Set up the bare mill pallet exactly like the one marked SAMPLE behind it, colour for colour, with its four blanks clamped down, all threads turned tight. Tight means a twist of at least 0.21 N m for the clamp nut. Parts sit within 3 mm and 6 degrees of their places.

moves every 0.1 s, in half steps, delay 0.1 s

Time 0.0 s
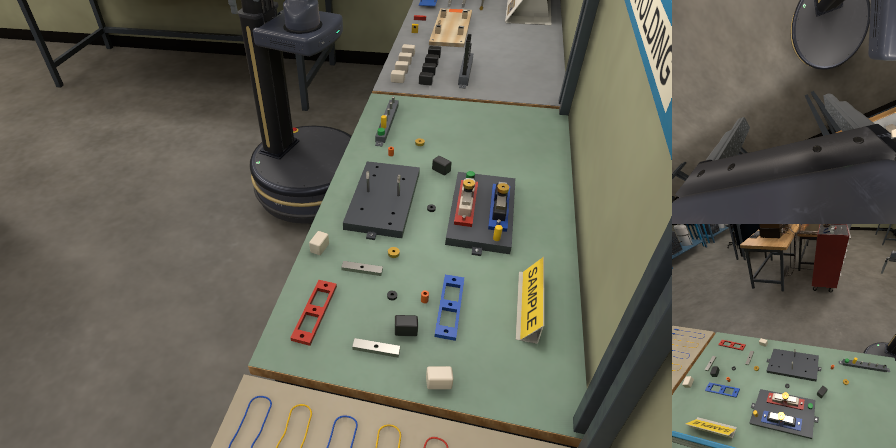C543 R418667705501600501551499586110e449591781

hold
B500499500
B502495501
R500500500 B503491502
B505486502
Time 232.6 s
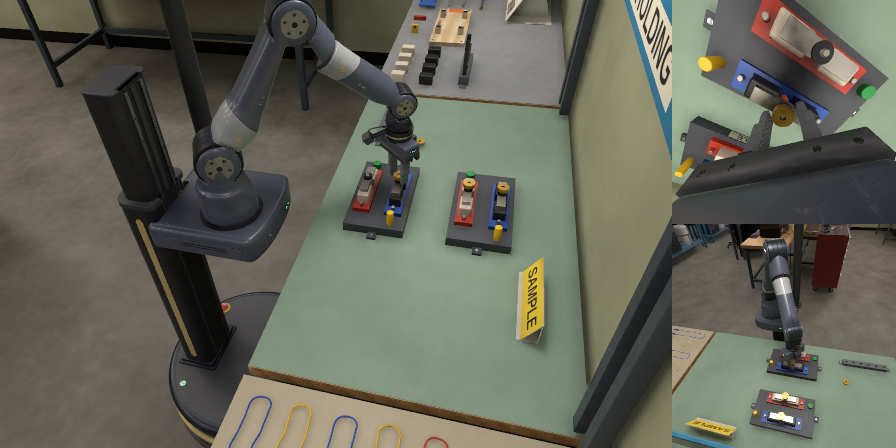C543 R531725534500600501440499580037e473606520

R498498498500390500500
R498498498500392500500
R498500498500394500500
R498500500500392498500
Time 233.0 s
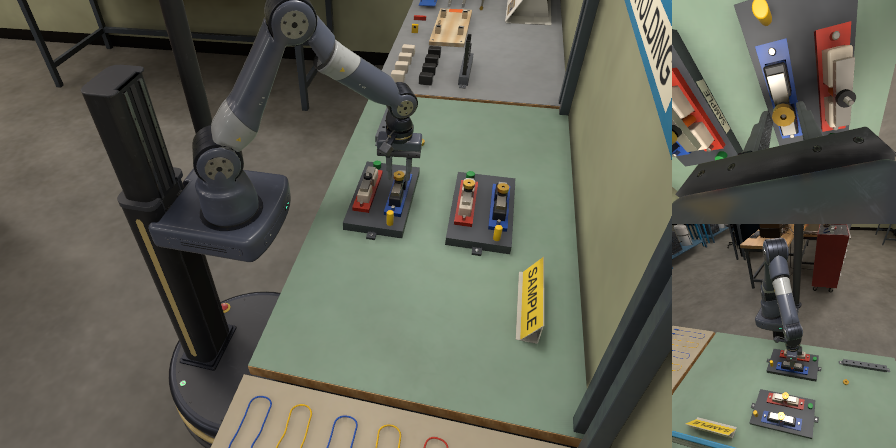C543 R531725533500600501401500511037e473606520

R498498500500390498500
R498498498498392500500
R498498498498392500500
R498498500500394500500
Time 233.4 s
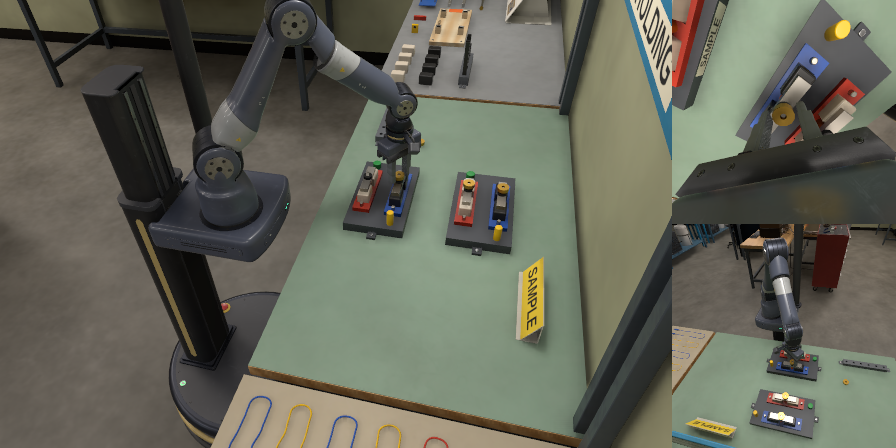C543 R531725533500600500425500434037e473606520

R498498500500392498500
R500500498500400498480
R498500498500436500500
R498498498500478500500
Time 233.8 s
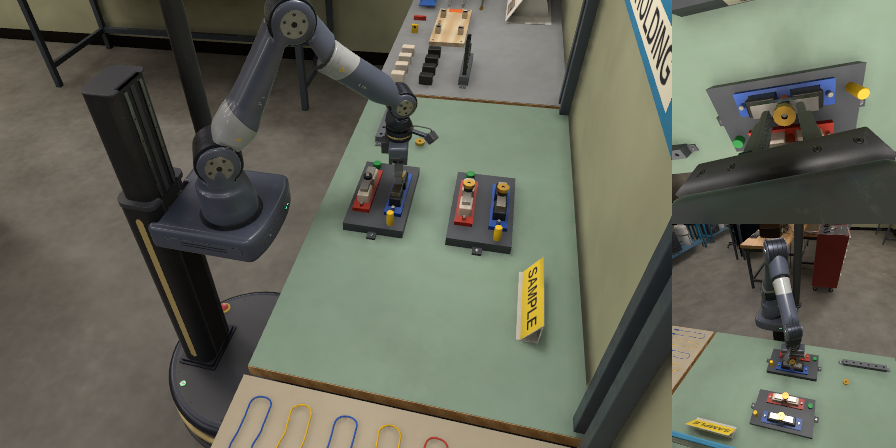C543 R531725534500600501490501400032e473606520

hold
R498498500500508500500
R498498500500546500500
R498498500500588500500
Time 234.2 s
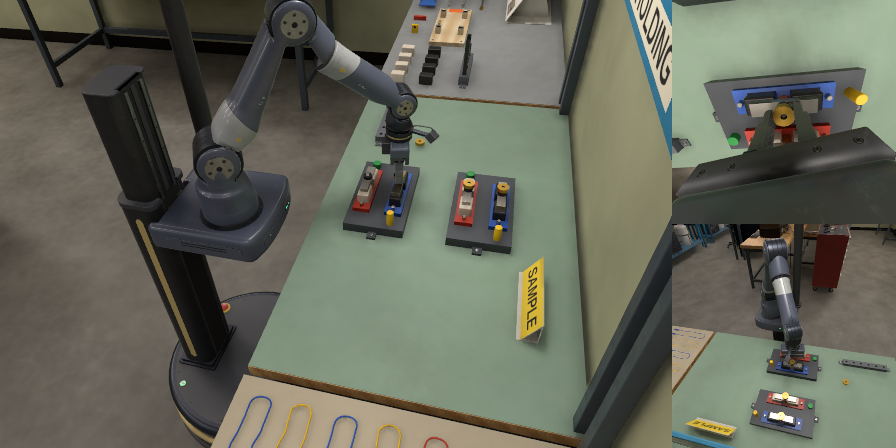C543 R531725533500600500480500402029e473606520

R498498500502606500500
R498498500502608500500
R498498500502608500500
R498498498502608500500
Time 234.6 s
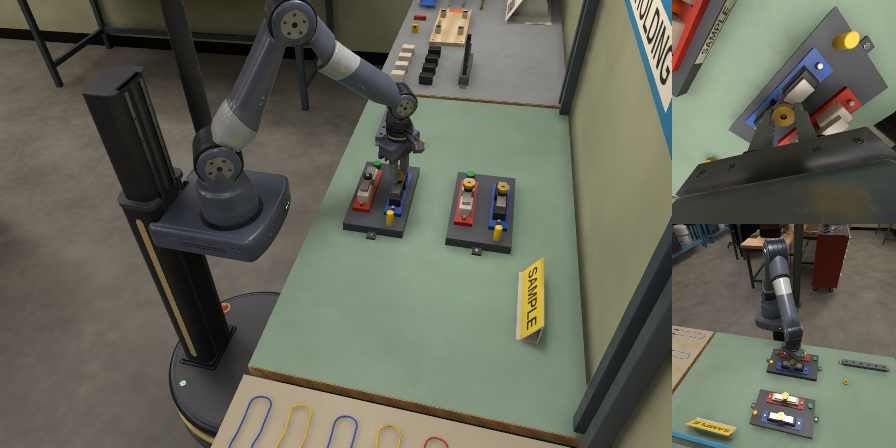C543 R531725534500600500421500439029e473606520

R498498498502610500500
R498498498500608500500
R498498498500608500500
R496498498502608500500
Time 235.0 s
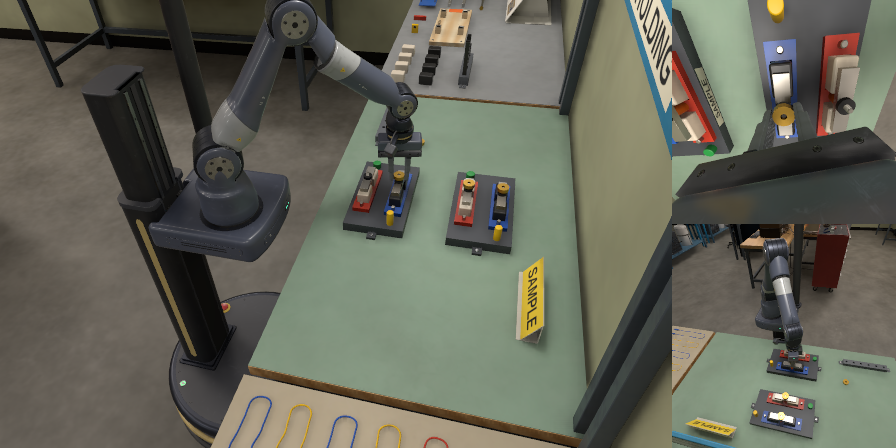C543 R532725534500600500401500516029e473606520

R496498498502610500500
R496498500500608500500
R498498500500610500500
R496498500502610500500
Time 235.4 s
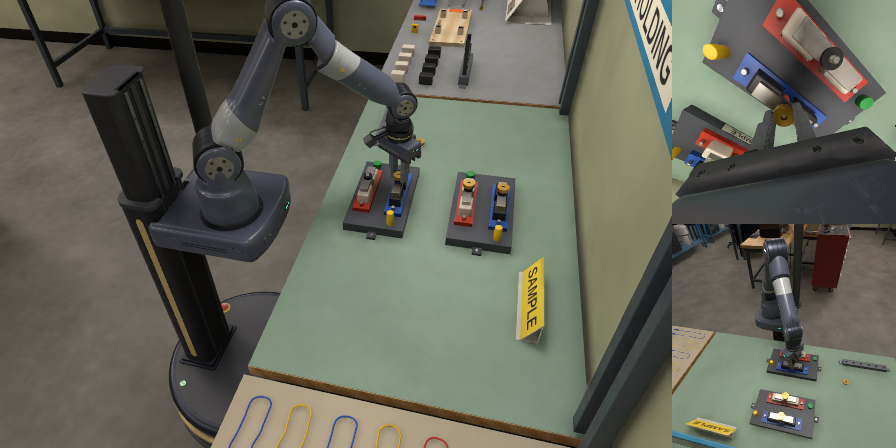C543 R532725533500600500445500584027e473606520

R496498500502610500500
R496498500502608500500
R496498500502608500500
R496498500502610500500
